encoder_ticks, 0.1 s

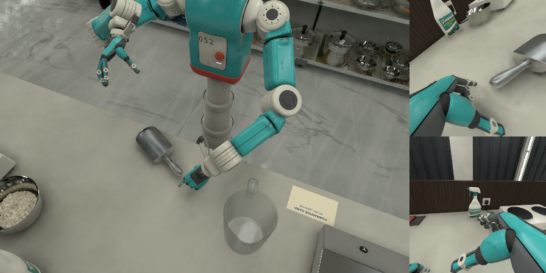R joints 55 49 -26 137 45 -90 106, 359 -111 300, 44 65 -62, 85 -53 5, 63, tips 10 -8 81, 14 69 82, 3 70 83, -8 70 80, -19 69 68. L joints 55 30 -61 65 83 -56 4, 402 76 36, -35 -33 -88, -88 44 19, 47, tips 10 8 81, 10 -69 82, 4 -29 49, -7 -26 44, -14 -26 39. Torso joints 463. Camera 760 276 775, -54 -24 -80, -41 91 0
2676,2611,1757,3611,2565,1019,3251,63,10,-8,81,14,69,82,3,70,83,-8,70,80,-19,69,68,2679,2392,1354,2789,2991,1409,2093,47,10,8,81,10,-69,82,4,-29,49,-7,-26,44,-14,-26,39,463

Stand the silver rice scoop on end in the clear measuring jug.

2676,2611,1758,3612,2565,1019,3252,63,10,-8,81,14,69,82,3,70,83,-8,70,80,-19,69,68,2675,2344,1370,2737,3022,1410,2078,47,10,8,81,10,-69,82,4,-29,49,-7,-26,44,-14,-26,40,463
